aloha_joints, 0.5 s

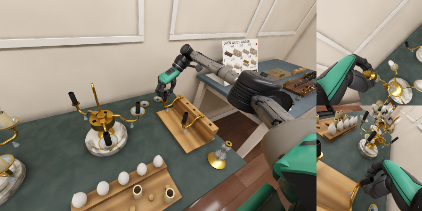R joints 91 47 -78 44 119 -92 -93, 587 -354 150, 1 0 -100, -1 100 0, 24, tips 15 29 124, 23 67 125, 6 68 125, -10 40 65, -21 39 59. L joints 106 55 -48 84 78 -102 13, 541 326 463, 0 0 -100, -98 21 0, 19, tips 15 -30 125, 24 -64 125, 6 -63 125, -10 -43 56, -22 -42 51. Torso joints 218. Base. Head -29 32. Camera 148 -43 517, 66 -41 -64, -47 -88 7
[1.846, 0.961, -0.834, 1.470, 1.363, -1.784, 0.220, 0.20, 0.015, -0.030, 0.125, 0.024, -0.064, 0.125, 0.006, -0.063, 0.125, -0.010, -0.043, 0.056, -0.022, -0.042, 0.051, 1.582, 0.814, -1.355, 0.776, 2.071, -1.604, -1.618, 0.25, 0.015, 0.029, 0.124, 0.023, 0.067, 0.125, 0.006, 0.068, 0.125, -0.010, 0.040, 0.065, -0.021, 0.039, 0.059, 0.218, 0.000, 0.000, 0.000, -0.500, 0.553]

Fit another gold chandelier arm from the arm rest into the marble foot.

[1.847, 0.961, -0.834, 1.470, 1.364, -1.785, 0.220, 0.04, 0.018, -0.043, 0.121, 0.022, -0.056, 0.123, 0.006, -0.058, 0.123, -0.010, -0.043, 0.055, -0.021, -0.041, 0.052, 1.569, 0.811, -1.352, 0.771, 2.069, -1.594, -1.627, 0.30, 0.015, 0.025, 0.124, 0.024, 0.068, 0.126, 0.007, 0.069, 0.125, -0.010, 0.040, 0.067, -0.021, 0.039, 0.060, 0.218, 0.000, 0.000, 0.000, -0.500, 0.553]
